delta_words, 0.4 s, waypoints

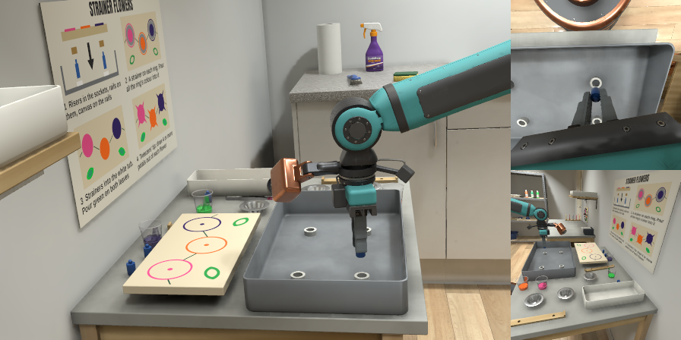R 152 470 1045, 0 100 0, 1 0 -100, 17. Camera 550, -2 29 96, 100 8 0

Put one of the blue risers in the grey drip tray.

R down 28 close 16
